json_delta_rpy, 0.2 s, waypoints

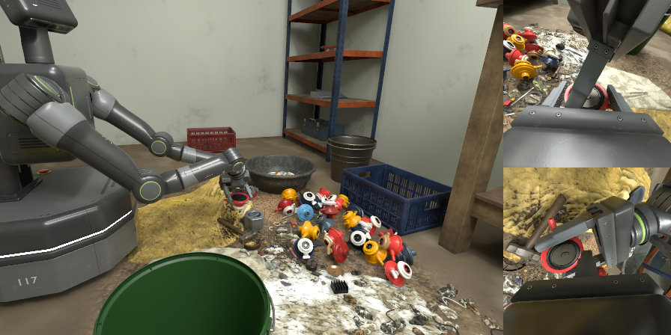R 663 -4 185, 27 56 -78, 16 77 62, 0. L 651 -42 161, 8 -91 -41, -99 -11 5, 76. Camera 399 -1022 625, 28 91 -31, 96 -29 1

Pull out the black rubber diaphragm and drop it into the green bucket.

{"right": {"position": {"x": -0.2, "y": -0.9, "z": -3.3}, "rotation": {"roll": 2.7, "pitch": -0.6, "yaw": 0.0}}, "left": {"position": {"x": 0.1, "y": 0.2, "z": 0.3}, "grip": 0.60}}
